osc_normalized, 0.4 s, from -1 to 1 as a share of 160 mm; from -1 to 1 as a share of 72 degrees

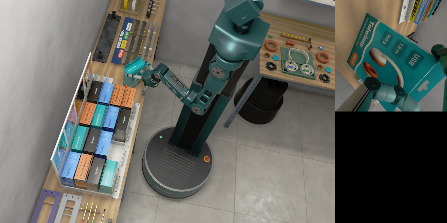R -10 -413 103, -29 -77 -56, -20 -52 83, 110, tips 0 28 101, 70 40 153, -71 41 153. Base. Camera 1040 0 1594, -52 -9 -85, -41 90 15

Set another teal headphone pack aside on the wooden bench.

[0.006, -0.004, 0.054, -0.003, 0.007, 0.007, -0.44, 0.000, 0.000, 0.000, 0.000, 0.000, 0.000, 0.000, 0.000, 0.000, 0.000, 0.000, 0.000]
